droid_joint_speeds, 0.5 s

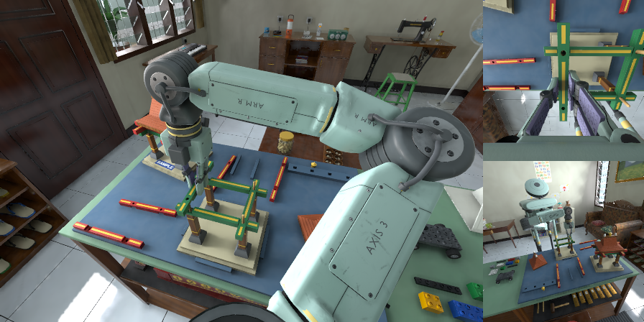R joints 54 111 -67 122 -60 97 93, 575 84 207, 0 0 -100, -33 -94 0, 15. Torso joints 609. Base. Camera 240 -5 567, 75 -4 -66, -6 -100 0

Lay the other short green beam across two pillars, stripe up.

[0.00, -0.06, -0.13, 0.10, -0.12, -0.10, 0.03, 1.00, 0.000, 0.000, 0.000, 0.000]
